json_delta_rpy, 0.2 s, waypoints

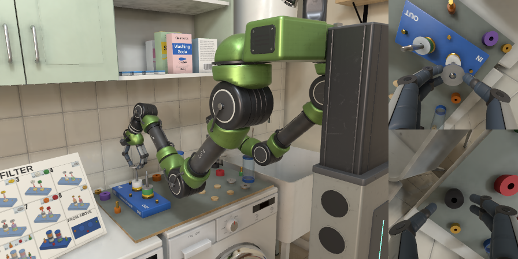R 733 -250 64, 0 0 -100, -78 63 0, 62, tips 0 -40 146, 12 39 147, -12 39 147. L 673 246 156, -2 0 -100, 90 44 -2, 34, tips 0 26 144, 12 -26 146, -12 -24 146. Base. Camera -416 737 546, 79 -58 -21, -60 -80 -3

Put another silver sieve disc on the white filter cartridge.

{"right": {"position": {"x": -0.1, "y": 0.0, "z": 0.1}, "grip": 0.50, "thumb": {"thumb_x": 0.0, "thumb_y": -0.5, "thumb_z": 0.1}, "index": {"index_x": 0.0, "index_y": 0.4, "index_z": 0.0}, "middle": {"middle_x": 0.0, "middle_y": 0.4, "middle_z": 0.0}}, "left": {"position": {"x": -0.2, "y": -0.5, "z": -37.2}, "grip": 0.15, "thumb": {"thumb_x": 0.0, "thumb_y": -19.7, "thumb_z": -6.8}, "index": {"index_x": 0.0, "index_y": 18.0, "index_z": -6.0}, "middle": {"middle_x": 0.0, "middle_y": 15.8, "middle_z": -5.0}}, "base": {"forward": -0.1, "left": 0.0, "turn_left": 0.0}}
